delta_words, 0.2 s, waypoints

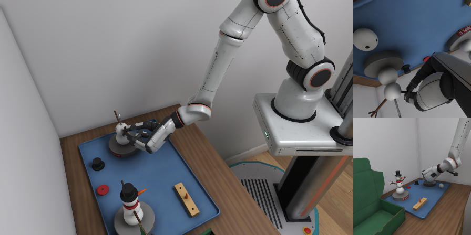R -177 681 664, -96 5 29, -18 70 -69, 0, tips 21 54 176, 23 76 179, 9 64 89, -14 61 80, -31 59 72. Base. Camera 814, 1 67 74, 100 -1 0

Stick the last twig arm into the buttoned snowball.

R right 2 away 2 ccw 2 open 1t501510497i502490497m500499500r500500499l501500501 B500500500
